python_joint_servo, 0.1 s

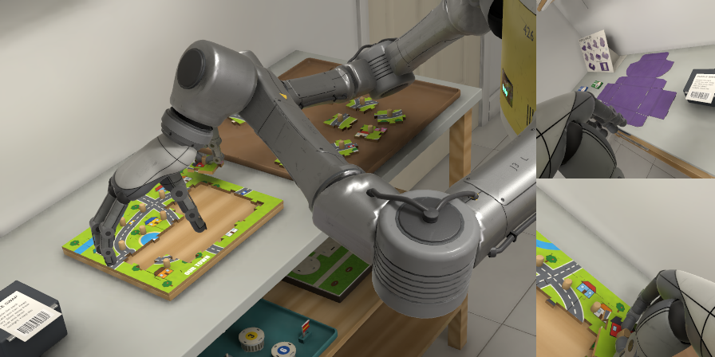R joints 23 43 -27 107 14 -92 72, 637 -394 860, 1 0 -100, 79 -61 1, 0, tips 18 39 123, 19 63 124, 7 47 75, -11 45 66. L joints 69 56 -53 113 53 -96 78, 694 223 1111, -1 0 -100, -97 -26 1, 104, tips 9 10 133, 25 -112 135, 6 -113 135, -11 -113 131. Torso joints 732. Base. Camera 570 1200 1764, -3 -85 -52, -99 9 -10
right.servo_j([0.399, 0.758, -0.470, 1.874, 0.242, -1.609, 1.252])
right.gripper.move(0.000)
right.move_thumb(0.018, 0.039, 0.123)
right.move_index(0.019, 0.063, 0.124)
right.move_middle(0.007, 0.047, 0.075)
right.move_ring(-0.011, 0.045, 0.066)
left.servo_j([1.211, 0.983, -0.917, 1.966, 0.932, -1.675, 1.362])
left.gripper.move(0.104)
left.move_thumb(0.009, 0.010, 0.133)
left.move_index(0.025, -0.112, 0.135)
left.move_middle(0.006, -0.113, 0.135)
left.move_ring(-0.011, -0.113, 0.131)
torso.move(0.732)
base.move(0.000, 0.000, 0.000)

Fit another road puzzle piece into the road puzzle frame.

right.servo_j([0.516, 0.633, -0.539, 1.769, 0.161, -1.732, 1.361])
right.move_thumb(0.019, 0.043, 0.122)
right.move_index(0.020, 0.059, 0.123)
right.move_ring(-0.011, 0.044, 0.066)
left.servo_j([1.212, 0.984, -0.915, 1.966, 0.934, -1.676, 1.361])
torso.move(0.731)
